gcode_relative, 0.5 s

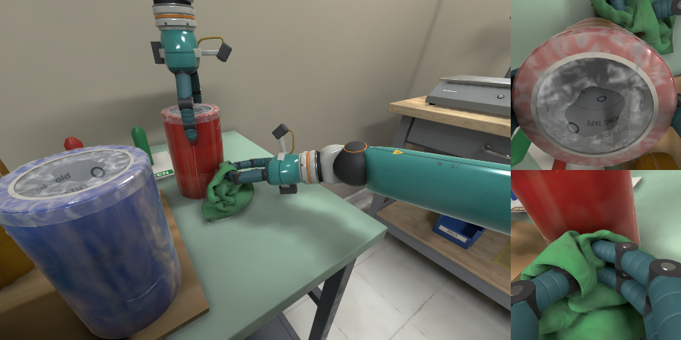R 567 34 44, 34 90 -26, 88 -40 -25, 0, tips 0 -10 144, 12 5 145, -12 5 145. L 590 103 147, 1 -1 -100, -98 -18 0, 98, tips 0 58 145, 12 -57 146, -12 -57 146. Base. Head -2 30. Camera 198 -3 265, 87 -3 -50, -3 -100 0

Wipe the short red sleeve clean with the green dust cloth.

T1 G91 G1 X-1.3 Y-1.1 Z14.2
T2 G91 G1 X0.5 Y0.3 Z0.0 A0.6 B0.4 C55.7 S82.7
